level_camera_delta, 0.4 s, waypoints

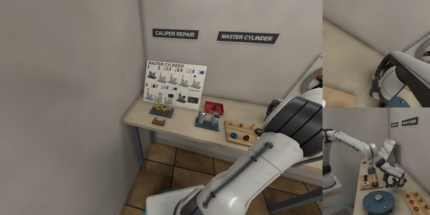R 672 540 516, 2 100 3, 43 -4 90, 11, tips 24 43 154, 25 88 156, 9 62 97, -14 57 87, -30 56 78. Camera 561, 0 65 76, 100 0 0

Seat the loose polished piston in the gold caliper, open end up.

R500465500500500500489t501508498i501492497m500500494r499502494l500502495
